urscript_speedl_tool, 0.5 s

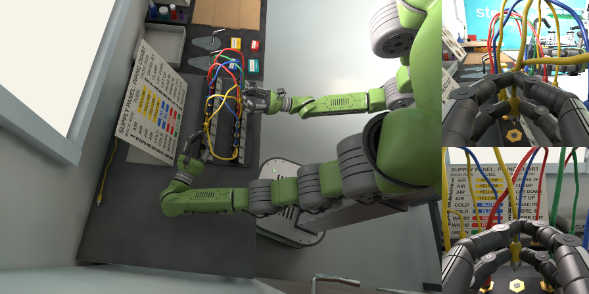R 111 867 567, -99 -8 9, 10 -2 100, 0, tips 18 0 144, 18 8 148, -18 11 145, -18 -11 145. L -37 873 406, 38 -6 92, 92 3 -38, 0, tips 19 3 146, 18 -6 147, -18 -11 146, -18 11 145. Base. Camera 1776, 3 92 39, 100 -3 0

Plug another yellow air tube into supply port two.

speedl(in_tool([0.000, 0.001, 0.000, 0.00, 0.00, 0.00]), a=5) # right
rq_move(255) # right
set_thumb([0.000, 0.000, 0.000]) # right
set_index([0.000, 0.000, 0.000]) # right
set_middle([0.000, 0.000, 0.000]) # right
set_ring([0.000, 0.000, 0.000]) # right
speedl(in_tool([0.000, 0.001, 0.001, 0.00, 0.00, 0.00]), a=5) # left
rq_move(255) # left
set_thumb([0.000, 0.000, 0.000]) # left
set_index([0.000, 0.000, 0.000]) # left
set_middle([0.000, 0.000, 0.000]) # left
set_ring([0.000, 0.000, 0.000]) # left
set_base([0.000, 0.000, 0.000])
